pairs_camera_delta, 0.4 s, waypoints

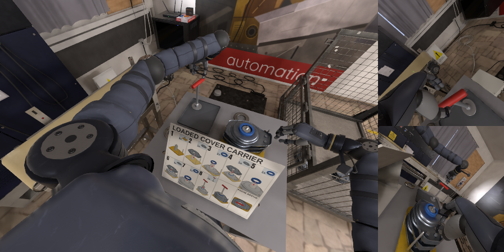R 400 54 560, -34 26 90, -64 -77 -2, 10, tips 15 35 124, 24 60 126, 6 59 125, -10 40 66, -22 39 60. L 55 -293 722, 0 59 80, 76 52 -38, 49, tips 15 -15 124, 23 -79 125, 6 -79 125, -10 -40 66, -21 -39 60. Base. Head 38 54. Camera 1356, 0 -59 -81

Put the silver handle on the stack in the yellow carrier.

R: position x=+0 y=+0 z=+0 grip=+1 thumb thumb_x=+0 thumb_y=-1 thumb_z=+0 index index_x=-1 index_y=+0 index_z=+0 middle middle_x=+0 middle_y=+0 middle_z=+0 ring ring_x=+0 ring_y=+0 ring_z=+0 little little_x=+0 little_y=+0 little_z=+0 | L: position x=-1 y=+8 z=+10 rotation rx=+0.6 ry=-0.3 rz=-0.3 grip=-6 thumb thumb_x=+0 thumb_y=-6 thumb_z=+0 index index_x=+0 index_y=+3 index_z=+0 middle middle_x=+0 middle_y=+2 middle_z=+0 ring ring_x=+0 ring_y=+0 ring_z=+1 little little_x=+0 little_y=+0 little_z=+0 | base forward=+0 left=+0 turn_left=+0.0
